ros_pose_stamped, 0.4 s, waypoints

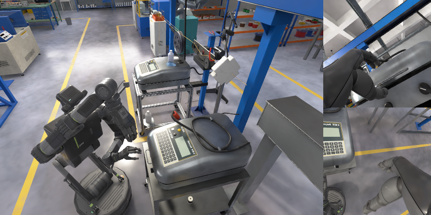R 480 1 1128, -31 0 -95, 95 0 -31, 96, tips 15 -12 123, 21 106 124, 4 106 125, -13 107 122, -28 104 102. L 386 160 676, 75 58 -32, -25 -20 -95, 61, tips 15 -9 124, 24 -84 125, 6 -85 125, -10 -40 66, -21 -39 59. Camera 927 -393 1710, -41 66 -62, 85 52 -1
right_pose: {position: {x: 0.4801, y: 0.0012, z: 1.1277}, orientation: {x: -0.699, y: -0.698, z: 0.110, w: 0.110}}
right_gripper: {position: 0.0960}
right_thumb: {thumb_x: 0.0150, thumb_y: -0.0120, thumb_z: 0.1231}
right_index: {index_x: 0.0211, index_y: 0.1056, index_z: 0.1242}
right_middle: {middle_x: 0.0040, middle_y: 0.1063, middle_z: 0.1253}
right_ring: {ring_x: -0.0125, ring_y: 0.1067, ring_z: 0.1216}
right_little: {little_x: -0.0281, little_y: 0.1044, little_z: 0.1022}
left_pose: {position: {x: 0.3865, y: 0.1596, z: 0.6758}, orientation: {x: -0.730, y: 0.358, z: -0.257, w: 0.523}}
left_gripper: {position: 0.0605}
left_thumb: {thumb_x: 0.0147, thumb_y: -0.0091, thumb_z: 0.1244}
left_index: {index_x: 0.0237, index_y: -0.0845, index_z: 0.1252}
left_middle: {middle_x: 0.0062, middle_y: -0.0848, middle_z: 0.1254}
left_ring: {ring_x: -0.0098, ring_y: -0.0400, ring_z: 0.0660}
left_little: {little_x: -0.0212, little_y: -0.0394, little_z: 0.0593}

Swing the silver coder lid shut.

right_pose: {position: {x: 0.4799, y: 0.0007, z: 1.1276}, orientation: {x: -0.699, y: -0.698, z: 0.110, w: 0.110}}
left_pose: {position: {x: 0.3570, y: 0.1366, z: 0.6881}, orientation: {x: -0.730, y: 0.357, z: -0.258, w: 0.523}}
left_gripper: {position: 0.0604}
left_thumb: {thumb_x: 0.0148, thumb_y: -0.0092, thumb_z: 0.1244}
left_index: {index_x: 0.0240, index_y: -0.0850, index_z: 0.1255}
left_middle: {middle_x: 0.0062, middle_y: -0.0845, middle_z: 0.1254}
left_ring: {ring_x: -0.0098, ring_y: -0.0408, ring_z: 0.0659}
left_little: {little_x: -0.0217, little_y: -0.0394, little_z: 0.0592}
